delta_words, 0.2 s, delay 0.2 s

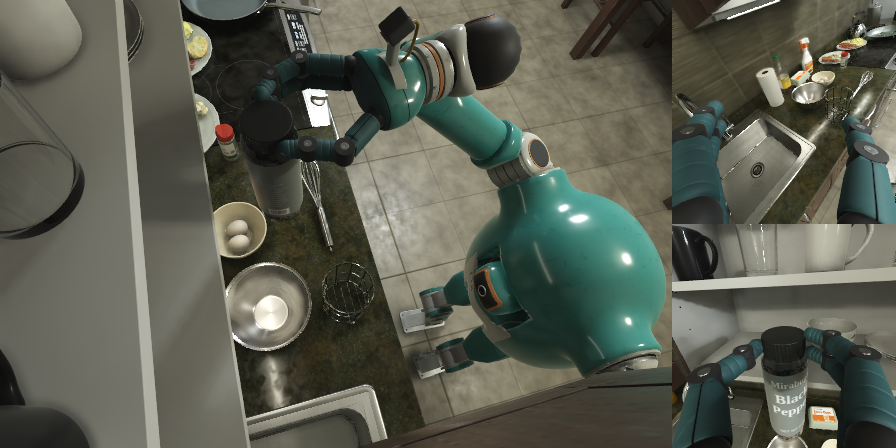R -40 324 244, -91 1 -41, -41 0 91, 44, tips 0 -30 145, 12 29 146, -12 31 146. L 258 618 -91, -86 32 39, 49 32 81, 126, tips 0 75 145, 12 -74 147, -12 -74 147. Camera 1011, 4 92 40, 100 -4 0

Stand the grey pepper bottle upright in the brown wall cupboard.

R left 8 up 28 away 1 cw 5 close 15t500516495i500487497m500488497 L right 0
